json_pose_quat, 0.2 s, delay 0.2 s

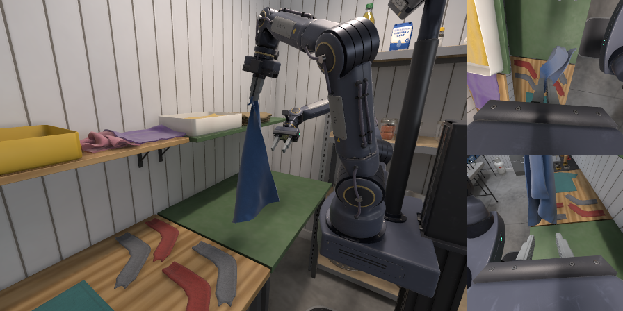R 408 -64 352, 0 82 -57, 100 0 0, 43. L 412 162 577, 24 0 -97, -97 0 -24, 5. Base. Camera 19 843 585, 55 -79 -27, -82 -57 1
{"right": {"position": [0.408, -0.064, 0.352], "rotation": [0.328, -0.628, -0.625, -0.328], "gripper": 0.043}, "left": {"position": [0.412, 0.162, 0.577], "rotation": [0.087, -0.701, 0.703, -0.085], "gripper": 0.005}, "base": [0.000, 0.000, 0.000]}

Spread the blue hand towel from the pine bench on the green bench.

{"right": {"position": [0.407, -0.060, 0.353], "rotation": [0.326, -0.629, -0.626, -0.326]}, "left": {"position": [0.410, 0.166, 0.576], "rotation": [0.085, -0.701, 0.703, -0.087], "gripper": 0.000}, "base": [0.028, -0.035, -0.002]}
